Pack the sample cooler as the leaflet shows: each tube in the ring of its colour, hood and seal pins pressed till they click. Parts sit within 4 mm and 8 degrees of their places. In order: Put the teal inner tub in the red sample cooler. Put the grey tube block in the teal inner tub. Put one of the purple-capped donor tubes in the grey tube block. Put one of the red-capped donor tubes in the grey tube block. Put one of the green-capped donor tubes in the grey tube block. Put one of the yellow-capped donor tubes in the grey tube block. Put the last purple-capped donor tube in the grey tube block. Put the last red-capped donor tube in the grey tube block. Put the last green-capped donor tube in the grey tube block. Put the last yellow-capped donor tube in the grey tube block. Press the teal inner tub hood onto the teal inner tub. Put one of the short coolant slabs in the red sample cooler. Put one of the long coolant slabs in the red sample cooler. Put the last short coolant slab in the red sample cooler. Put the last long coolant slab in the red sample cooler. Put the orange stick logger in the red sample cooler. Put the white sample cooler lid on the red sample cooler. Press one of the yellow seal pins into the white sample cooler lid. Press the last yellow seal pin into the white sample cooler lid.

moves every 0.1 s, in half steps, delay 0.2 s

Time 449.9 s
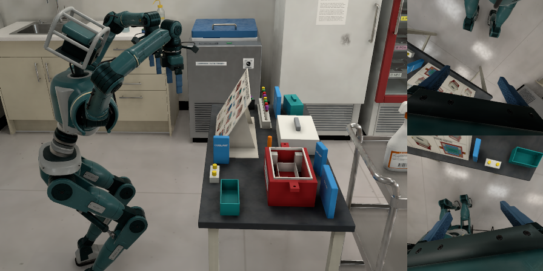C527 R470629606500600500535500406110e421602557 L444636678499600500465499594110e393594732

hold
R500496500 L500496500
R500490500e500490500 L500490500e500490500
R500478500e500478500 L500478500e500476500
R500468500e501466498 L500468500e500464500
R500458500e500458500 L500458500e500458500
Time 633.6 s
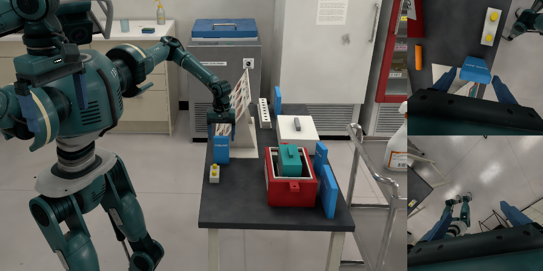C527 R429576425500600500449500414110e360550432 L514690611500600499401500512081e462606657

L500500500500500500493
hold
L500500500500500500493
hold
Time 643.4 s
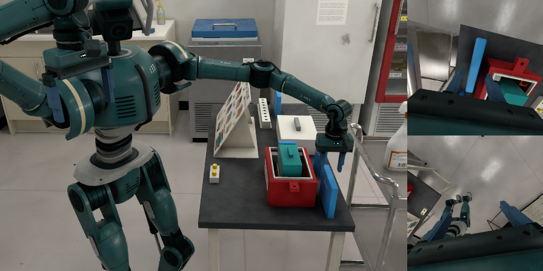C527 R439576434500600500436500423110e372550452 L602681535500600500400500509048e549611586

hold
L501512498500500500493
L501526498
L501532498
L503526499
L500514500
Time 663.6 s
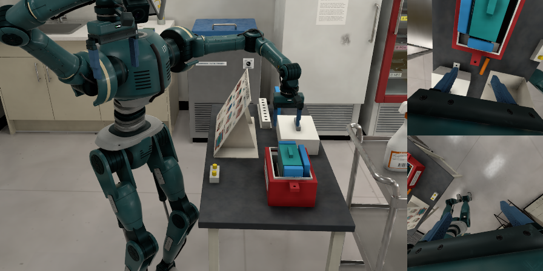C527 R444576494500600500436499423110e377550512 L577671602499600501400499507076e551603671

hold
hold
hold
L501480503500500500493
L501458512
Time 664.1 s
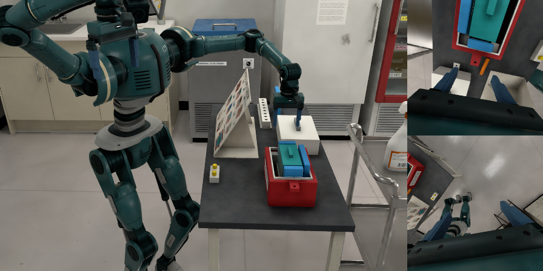C527 R444576494500600500436500423110e377550512 L577671602499600501400499507076e551603671

L505446543
L509452576500500500493
L512472600
L514494610500500500493
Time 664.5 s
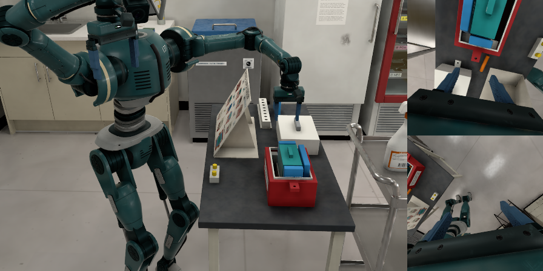C527 R444576494500600500436500423110e377550512 L577664605499600502400499507069e549601675

L514508615
L514514615502500501494
L514516615
L516516615500500500500
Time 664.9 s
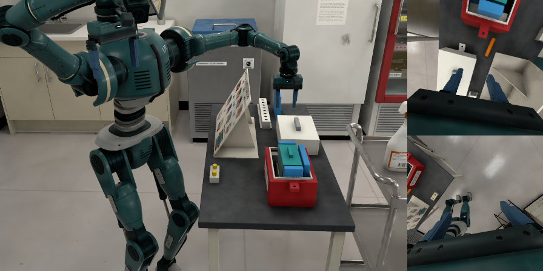C527 R444576494500600500436500423110e377550512 L580661627500600501400500507055e541602692

L516514615
L514514615
L514516615
L513516616
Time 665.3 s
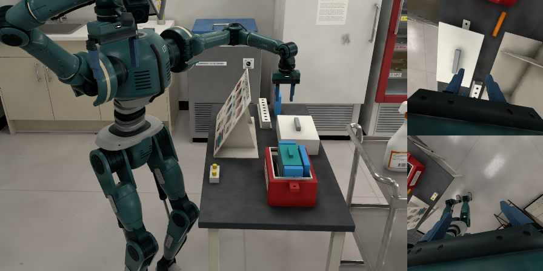C527 R444576494500600500436500423110e377550512 L584664651500600501400499507048e531604705

L514514615
Re500500500 L514514615e466510523
L514516615500500500500
L514516615
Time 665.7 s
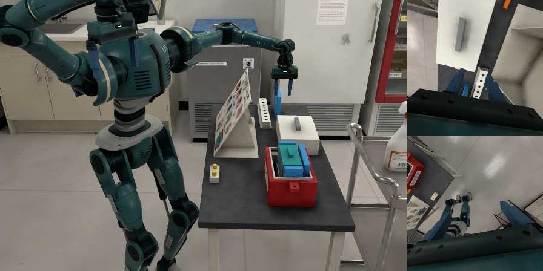C527 R444576494500600500436500423110e377550512 L587667675500600500400499508048e521605713

L514516615
L515514613
L515514613
L515516613
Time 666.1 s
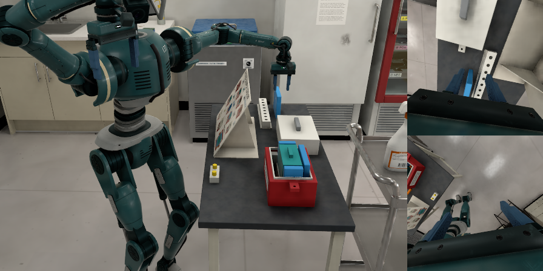C527 R444576494500600500436500423110e377550512 L590670699499600500400499508048e517606716

L514526606500500500500
L511534593
L509536563
L506534532
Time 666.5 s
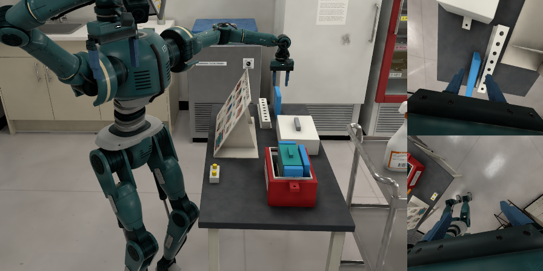C527 R444576494500600500436500423110e377550512 L593674723499600500400499507048e520606714

L504522511
L501508503
hold
hold
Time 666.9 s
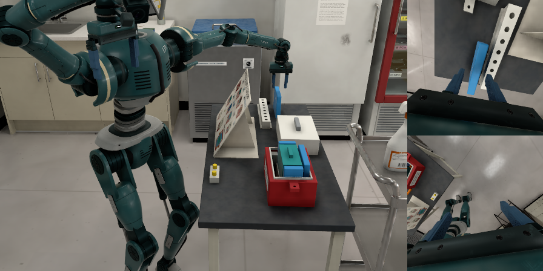C527 R444576494500600500436500423110e377550512 L594681732499600500400499507048e525606710

hold
L494514508500500500493
L490526515501502498500
L493532514501502498493
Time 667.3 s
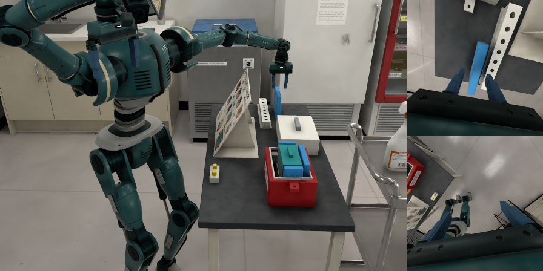C527 R444576494500600500436500423110e377550512 L594681732500600500400500507048e525606710

L497530505500500500500
L500518500
L501506498
hold
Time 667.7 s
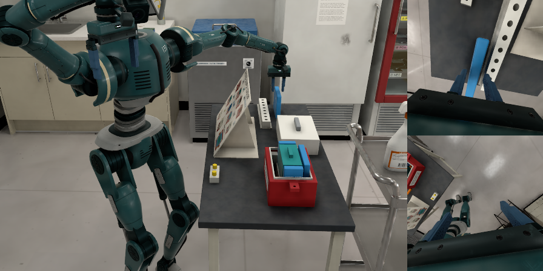C527 R444576494500600500436500423110e377550512 L593687734500600500400500508038e526607709

L500500500
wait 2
L500500500500500500493
hold
L500500500500500500493
